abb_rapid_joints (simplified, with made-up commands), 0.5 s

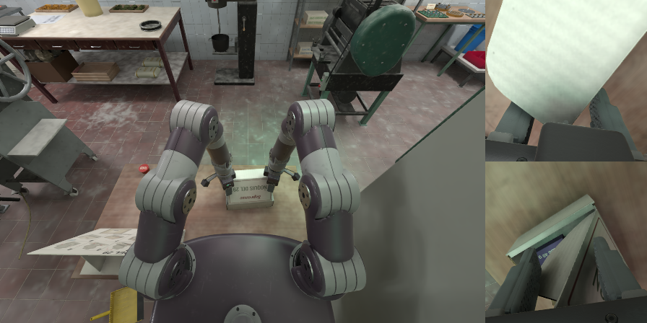R joints -8 47 9 109 0 14 -65, 424 -139 160, 0 0 -100, -96 28 0, 56. L joints -18 48 7 111 1 13 -49, 406 76 160, -1 0 -100, -91 -41 1, 55. Torso joints 890. Base. Head 0 54. Camera 14 0 916, 58 0 -81, 0 -100 0
T_ROB_R: MoveAbsJ [-8.0,47.5,9.3,109.3,-0.4,14.1,-65.2], v10, fine, tool0;
T_ROB_R: g_MoveTo 56.0;
T_ROB_L: MoveAbsJ [-17.9,48.4,7.4,111.4,0.8,13.1,-48.7], v10, fine, tool0;
T_ROB_L: g_MoveTo 55.1;
Set_torso [890.0];
Set_base [0.0,0.0,0.0];
Set_head [0.0,54.4];

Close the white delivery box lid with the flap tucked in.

T_ROB_R: MoveAbsJ [-7.5,53.2,8.8,102.9,0.3,14.9,-66.2], v80, fine, tool0;
T_ROB_R: g_MoveTo 60.1;
T_ROB_L: MoveAbsJ [-16.8,53.8,6.9,105.4,0.0,13.7,-49.0], v80, fine, tool0;
T_ROB_L: g_MoveTo 94.0;
Set_base [-0.1,0.0,0.0];
Set_head [-0.1,54.3];
